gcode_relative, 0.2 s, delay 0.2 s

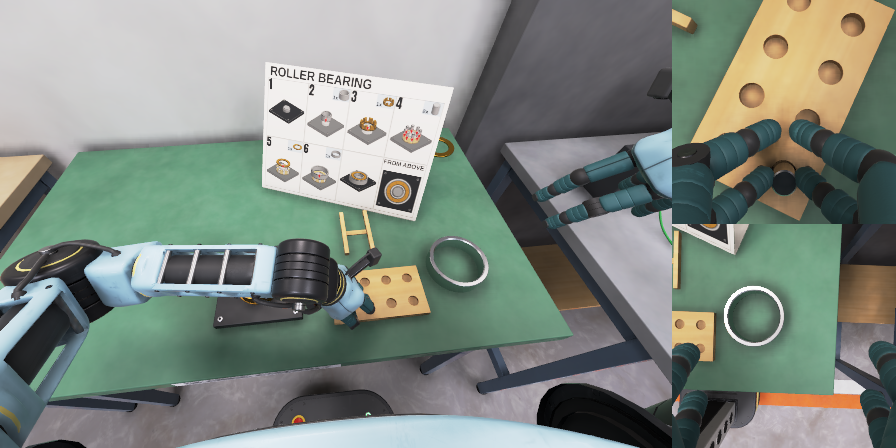R 322 -359 280, 31 2 -95, 6 -100 0, 109, tips 19 -62 131, 19 63 131, -19 62 131, -19 -63 131. L 314 -60 41, 17 -36 -92, -90 -44 1, 4, tips 18 11 129, 19 -10 129, -19 -14 131, -19 15 130. Base. Camera 126 -9 539, 59 -5 -80, -9 -100 0

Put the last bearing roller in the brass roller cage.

T1 G91 G1 X0.0 Y0.0 Z0.0 A0.0 B0.0 C0.0 S70.1
T1 M100 (thumb) 0.0 9.5 -7.0
T1 M100 (index) 0.0 -7.4 -1.4
T1 M100 (middle) 0.0 -7.2 -2.0
T1 M100 (ring) 0.0 7.4 -1.4
T2 G91 G1 X4.4 Y21.6 Z28.8 A0.0 B0.1 C-0.7 S0.0
T2 M100 (thumb) 0.0 5.5 2.6
T2 M100 (index) 0.0 -9.1 4.6
T2 M100 (middle) 0.0 -9.1 4.2
T2 M100 (ring) 0.0 9.1 4.1
